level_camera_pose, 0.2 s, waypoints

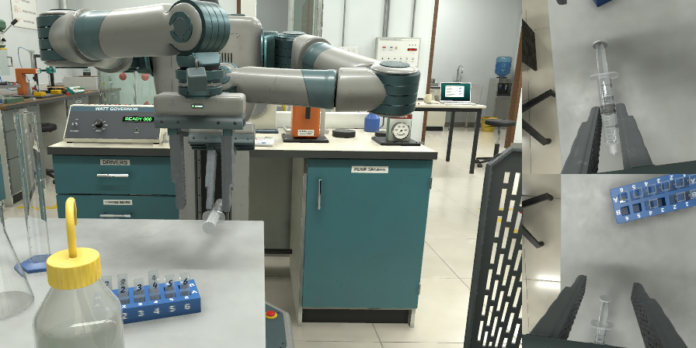R -87 207 671, 1 100 6, -100 0 6, 60. L -79 262 822, -2 87 -49, -100 0 6, 20. Base. Camera 324, 0 24 97, 100 -1 0
R478552418501600506400500506060 L480566456498587451400500506020 B500500500

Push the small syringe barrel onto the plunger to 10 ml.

L480565456498587451400500506000
